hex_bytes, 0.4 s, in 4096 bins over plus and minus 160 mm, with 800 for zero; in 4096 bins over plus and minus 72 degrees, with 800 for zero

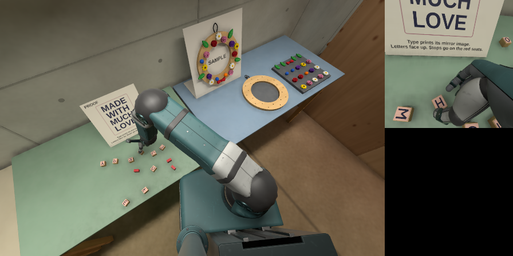R -307 895 359, -38 84 -38, -8 38 92, 25, tips 15 20 124, 15 75 126, 7 44 74. Base. Camera 945, 0 87 49, 100 0 0

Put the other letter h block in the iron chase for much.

8207E681D7745AC3FBBD4800800800800800800800800800800800800
